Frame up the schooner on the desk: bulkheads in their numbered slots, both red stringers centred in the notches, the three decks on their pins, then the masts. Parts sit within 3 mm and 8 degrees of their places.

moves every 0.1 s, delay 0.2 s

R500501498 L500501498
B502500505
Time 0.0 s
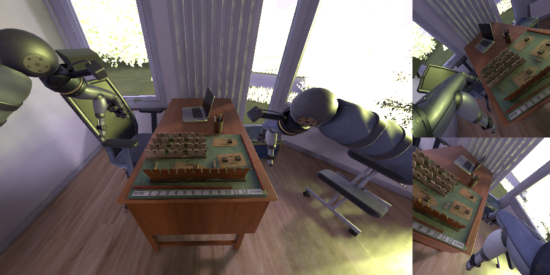C535 R550576340500600500508500600096t515488623i521606624m504606625r487607622l472604602e618555281 L427554347499600500493500400096t515512623i521394624m504394625r487393622l472396602e374551277 E504534

B508500517
B515500533
R498501502 L498502501 B521501549
R497501502 L497502501 B526502560
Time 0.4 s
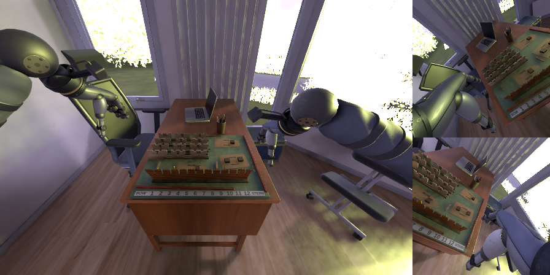C535 R550576340500600500508500600096t515488623i521606624m504606625r487607622l472604602e617555282 L427554347499600500493500400096t515512623i521394624m504394625r487393622l472396602e374552278 E504534

B530502566
R498500499 B531502566
B529502565
B527502560
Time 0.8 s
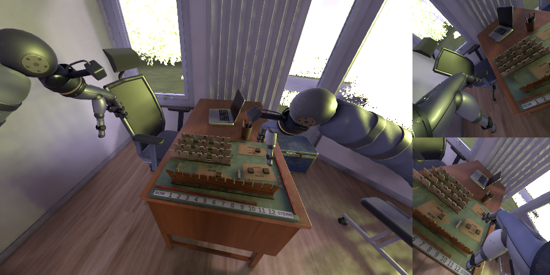C535 R550576340500600500507500600096t515488623i521606624m504606625r487607622l472604602e617555281 L427554347499600500493500400096t515512623i521394624m504394625r487393622l472396602e374551277 E504534

B522501549
B516501534
B509501519
R503499496 L503499497 B506500502
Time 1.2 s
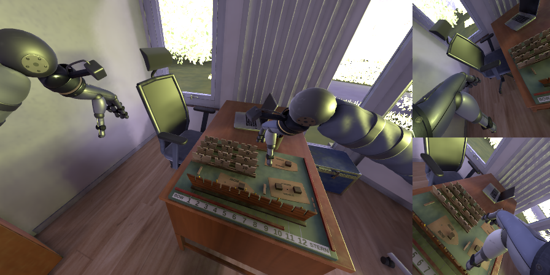C535 R550576340501600499507501600096t515488623i521606624m504606625r487607622l472604602e618555280 L427555347500600499493499400096t515512623i521394624m504394625r487393622l472396602e375551277 E504534

R503500496 B510500483
B521500464
R502503501 L503502502 B531499448
L503503505 B538498437
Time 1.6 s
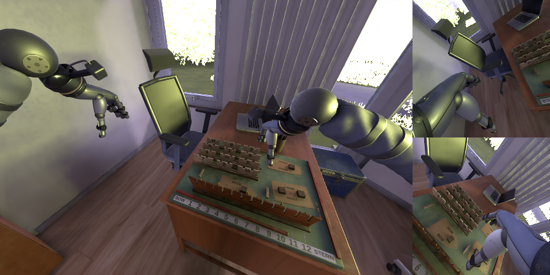C535 R550575341501600500508500600096t515488623i521606624m504606625r487607622l472604602e618555283 L427554347500600500493500400096t515512623i521394624m504394625r487393622l472396602e375552279 E504534

B540498435
L502499498 B537498440
B531498449
B522499464
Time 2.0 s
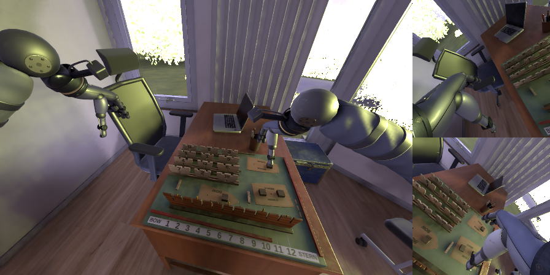C535 R550576340500600499508500600096t515488623i521606624m504606625r487607622l472604602e616555281 L428554347499600499493499400096t515512623i521394624m504394625r487393622l472396602e373551273 E504534

L498500496 B510499483
R498499498
R497499498 L497500497
hold
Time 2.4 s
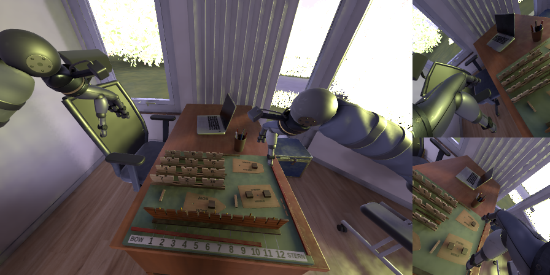C535 R550576341500600500507500600096t515488623i521606624m504606625r487607622l472604602e617555283 L427554348499600500493499400096t515512623i521394624m504394625r487393622l472396602e375551279 E504534

hold
hold
R501500498
hold
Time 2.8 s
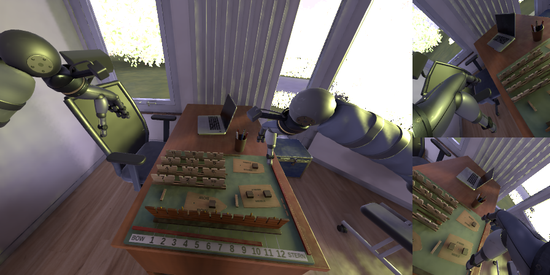C535 R550576341500600500508500600096t515488623i521606624m504606625r487607622l472604602e617555283 L427554348499600499493499400096t515512623i521394624m504394625r487393622l472396602e375551279 E504534

hold
hold
B500500500 E500501
E497514
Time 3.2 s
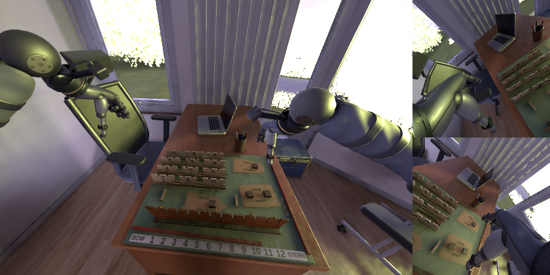C535 R550576341500600500508500600096t515488623i521606624m504606625r487607622l472604602e617555283 L427554348500600500493500400096t515512623i521394624m504394625r487393622l472396602e375551279 E504534

E491540
E486566
E484576
E487563
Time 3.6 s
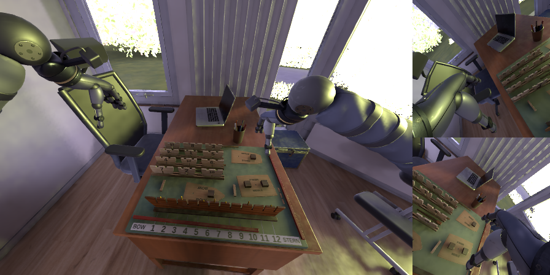C542 R547573344500600500505500600096t515488623i521606624m504606625r487607622l472604602e616552287 L424552347500600500496500400096t515512623i521394624m504394625r487393622l472396602e374549277 E503542

hold
hold
hold
hold
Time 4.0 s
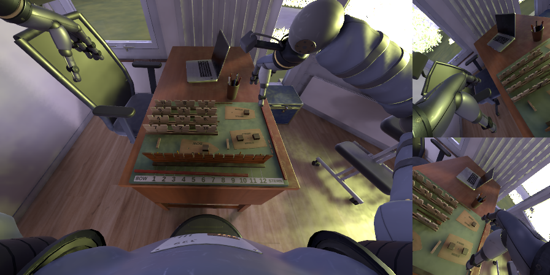C555 R542569348500600500500500600096t515488623i521606624m504606625r487607622l472604602e613548295 L419547346500600500500500400096t515512623i521394624m504394625r487393622l472396602e372545274 E500554

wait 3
Lt505497501i500497499m500499500
Lt534476502i501487494m500492499r500497499
Lt557446489i503478488m500478495r499488496l498496497
Lt552421469i505469477m500465486r497476488l494493495
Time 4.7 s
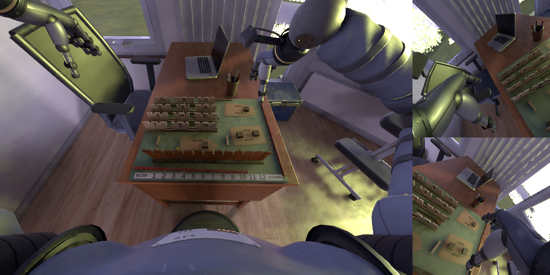C555 R541569348500600500500500600096t515488623i521606624m504606625r487607622l472604602e613548295 L419547346500600500500500400096t526506625i521390623m504391625r487393621l472396602e372545273 E500554

Lt514413454i504475480m500469484r496473484l491487489
Lt484435462i503485486m500481487r497481487l491485486
Li501494494m500490491r498490492l494489489
Lt490491495i499502502m500496496
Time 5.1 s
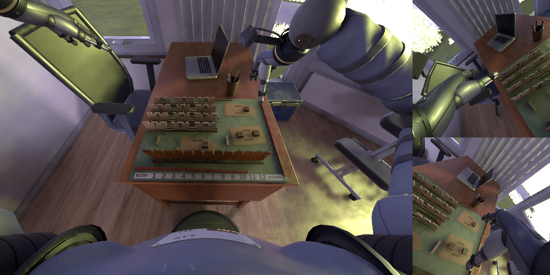C555 R541569348500600500500500600096t515488623i521606624m504606625r487607622l472604602e613548295 L419547346500600500500500400033t566404579i526359601m504353608r484362605l463384593e372545274 E500554

Lt497505505i493523518m500518512r500508505l498498498
Lt494520511i491556528m500567518r502543518l501519511
Lt484533511i493578520m501598487r505586499l509560509
Lt472542501i498568506m502579458r506585462l515576480
